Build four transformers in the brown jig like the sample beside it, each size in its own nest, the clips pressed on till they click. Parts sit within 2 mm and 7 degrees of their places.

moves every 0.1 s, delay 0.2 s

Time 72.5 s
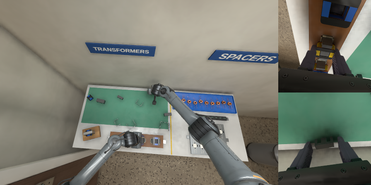C569 R529730343496594534401500488063e570632259 L507725248534594498507500600040e426648193 E500569

hold
hold
L500501500
R500500500500500500494
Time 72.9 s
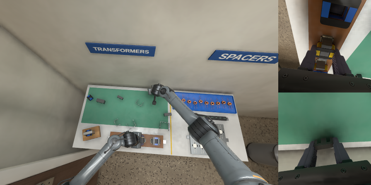C569 R529730343496594534401500488042e570632259 L507725248535594498507500600040e426648193 E500569

R500499500 L500497500
R500494500e505498501 L500482500
R499489498500499500500e510499500 L499469503499499501500
R495487488498491499500 L492475516498493503500
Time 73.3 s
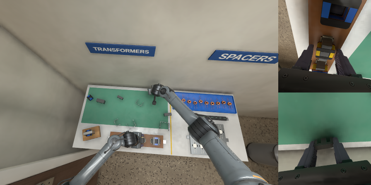C569 R529730343496594534401500488041e570632259 L507725248535594498507500600054e426648193 E500569

R491490477497483498500 L483488532496487505516
R485493469496478498500 L476496544495483506500
R482495464496476498500 L474500550495482506500
R481497462497475499500 L472503552495481506500
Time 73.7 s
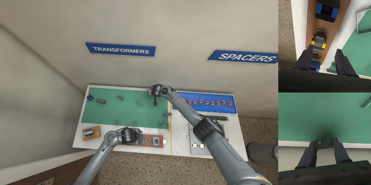C569 R526729341493595531403501474041e576637261 L503719258531595498496503600054e434652193 E500569

R481499461497475499500 L472504552495480507500
R481499461497475500500 L472504552496481507500
R481499461498475500500 L471503553497481507500
R481500461499475501500e509499497 L472504553498480507500
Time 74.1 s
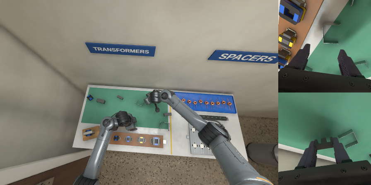C569 R518724321485596522419501441041e582634253 L491716277523597498467510594070e446650202 E500569

R481501461499475502500 L472505552498480507500
R482501462500475502500 L472506552498481506500
R482501462500475503500 L472506551499481506500
R483501464500475504500 L473506548500480507500
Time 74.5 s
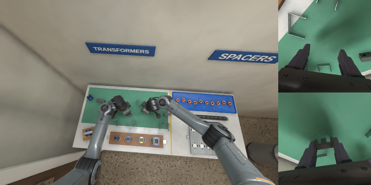C569 R510724303477596513448499415041e586634251 L478718301513599499440509579070e445649221 E500569

R484502467501476504500 L476506544500480506500
R487503474502479503500 L481506535500483505500
R491503482501484503500 L487506524501487504500
R495502490500491502500 L493504512501493503500
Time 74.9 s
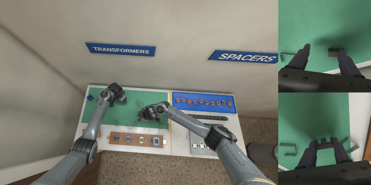C569 R502725287469595504484499401041e587635249 L466721322504600499418504557070e441643240 E500569

hold
L500500500500500500500
hold
hold
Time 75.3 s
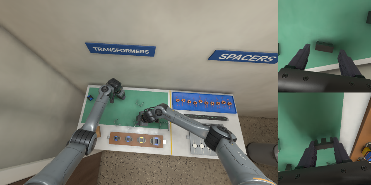C569 R500726282466594500500500400041e587635250 L463723329500600500411500547070e440640247 E500569

R500505500 L501507500
R500509500 L501515499
R500510500 L500516500
R500508501501500499500 L500515500
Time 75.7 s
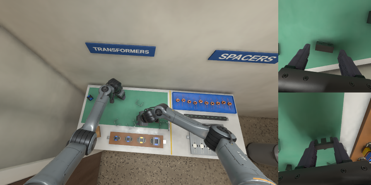C569 R500727282466594500500500400041e587635250 L463724329500600500411500547070e440640248 E500569

R501506500 L500510501
R501504500500500500500 L500506500
R500502500 L500503499
hold
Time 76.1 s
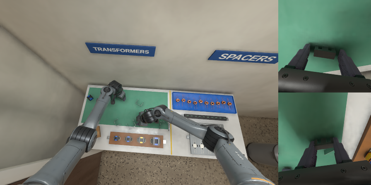C569 R500730282467594500500500400041e585636249 L463730329500600500412500547070e441638251 E500569

hold
R500501500500500500514 L500500500500500500474
hold
hold
hold
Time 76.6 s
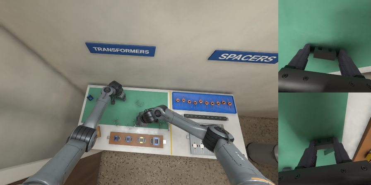C569 R500731282466594500500500400041e585636249 L463731329500600500412500547070e441638251 E500569

hold
L500500500500500500494
R500498500 L500499500
R500487500 L500494500
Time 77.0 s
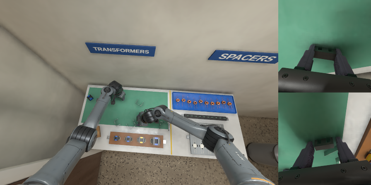C569 R500731282466594500500500400055e585636249 L463731329500600500412500547048e441638251 E500569

R500478500 L500488498
R500484501 L504486485500498500500
R500495500 L507485470500495500500
L510487457500493500500
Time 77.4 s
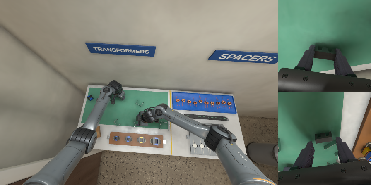C569 R500726282466594500500500400055e587635249 L463728328500600500412500547048e441639249 E500569

L512489451500493500500
L513490449499493500500
L513491449499493500500
L513492449500493500500
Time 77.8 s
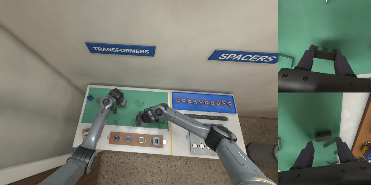C569 R500724282466594500500500400055e587635250 L468722309500600501407500537048e440647228 E500569

L512493449500493500500
L513493449499493500500
L513494449499493500500
L513494449500493500500
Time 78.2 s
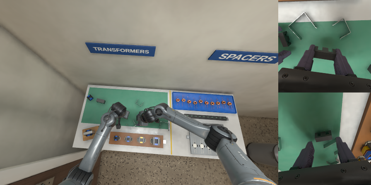C569 R500724282466594500500500400055e587635250 L473718286500600500404500527048e438650207 E500569

L512495450500493500500
L511496453500493500500
R500499500500500499509 L511496457500493499500
R501495500500500495500 L509498465499494499500
